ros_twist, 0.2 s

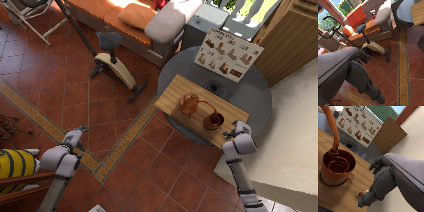R 352 -442 979, 4 -4 -100, 78 -63 6, 79, tips 15 -8 124, 24 88 126, 5 84 125, -14 84 121, -38 94 107. L 340 411 985, 0 0 -100, -100 0 0, 96, tips 15 12 123, 26 -105 124, 5 -106 125, -16 -106 122, -40 -102 103. Base. Camera 216 -3 1777, 36 -2 -93, -5 -100 0

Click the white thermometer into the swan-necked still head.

right_twist: {linear: {x: -0.042, y: -0.116, z: -0.169}, angular: {x: -0.08, y: -0.05, z: -0.58}}
right_gripper: {position: 0.073}
right_thumb: {thumb_x: -0.001, thumb_y: 0.035, thumb_z: 0.006}
right_index: {index_x: -0.002, index_y: -0.033, index_z: -0.001}
right_middle: {middle_x: 0.000, middle_y: -0.003, middle_z: 0.000}
right_ring: {ring_x: -0.002, ring_y: -0.009, ring_z: 0.000}
right_little: {little_x: 0.006, little_y: -0.031, little_z: 0.003}
left_twist: {linear: {x: 0.000, y: 0.000, z: 0.000}, angular: {x: 0.00, y: 0.00, z: 0.00}}
left_gripper: {position: 0.096}
left_thumb: {thumb_x: 0.000, thumb_y: 0.000, thumb_z: 0.000}
left_index: {index_x: 0.000, index_y: 0.000, index_z: 0.000}
left_middle: {middle_x: 0.000, middle_y: 0.000, middle_z: 0.000}
left_ring: {ring_x: 0.000, ring_y: 0.000, ring_z: 0.000}
left_little: {little_x: 0.000, little_y: 0.000, little_z: 0.000}
cmd_vel: {linear: {x: 0.000, y: 0.000}, angular: {z: 0.00}}
